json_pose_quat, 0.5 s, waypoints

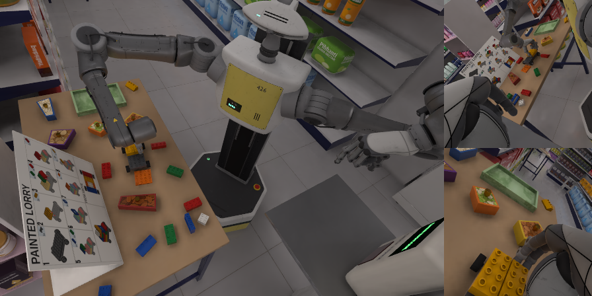R 406 -313 51, 1 0 -100, -61 -79 0, 57, tips 13 14 134, 26 88 135, 7 88 135, -11 47 60. L 270 399 378, 0 0 -100, -42 91 0, 55, tips 11 -2 134, 16 -100 136, 7 -47 80, -11 -44 71. Base. Camera 839 191 867, -60 -20 -77, -49 85 16
{"right": {"position": [0.406, -0.313, 0.051], "rotation": [0.000, 0.947, -0.322, 0.003], "gripper": 0.057, "thumb": [0.013, 0.014, 0.134], "index": [0.026, 0.088, 0.135], "middle": [0.007, 0.088, 0.135], "ring": [-0.011, 0.047, 0.060]}, "left": {"position": [0.270, 0.399, 0.378], "rotation": [0.000, 0.216, -0.976, -0.002], "gripper": 0.055, "thumb": [0.011, -0.002, 0.134], "index": [0.016, -0.100, 0.136], "middle": [0.007, -0.047, 0.080], "ring": [-0.011, -0.044, 0.071]}, "base": [0.000, 0.000, 0.000]}

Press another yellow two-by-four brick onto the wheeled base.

{"right": {"position": [0.406, -0.314, 0.051], "rotation": [0.000, 0.945, -0.326, 0.004], "gripper": 0.060, "thumb": [0.013, 0.013, 0.134], "index": [0.026, 0.089, 0.135], "middle": [0.007, 0.090, 0.135], "ring": [-0.011, 0.046, 0.061]}, "left": {"position": [0.271, 0.398, 0.378], "thumb": [0.010, -0.003, 0.134], "ring": [-0.011, -0.044, 0.070]}}
